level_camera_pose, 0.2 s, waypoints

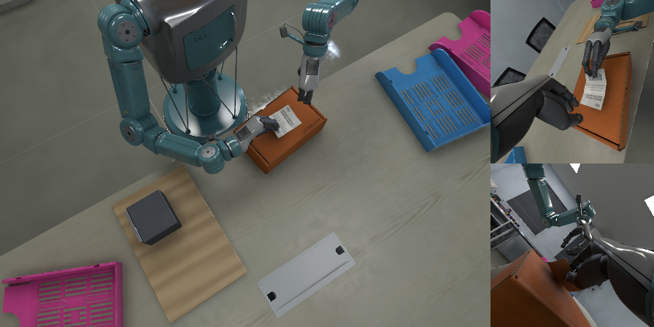R 86 882 437, 74 58 34, 44 -80 40, 0, tips 16 41 123, 19 51 124, 2 48 124. L 172 827 522, 0 100 9, 0 -9 100, 16, tips 15 -32 124, 21 -62 125, 4 -62 125. Base. Camera 1744, 0 94 33, 100 0 0
R521720359574558534544420540000t500500500i500500500m500500500 L543707380500600509500491600016t500500500i500500500m500500500 B500500500

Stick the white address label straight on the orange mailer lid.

R522721359577556530541420544000t501522490i500483492m502496498
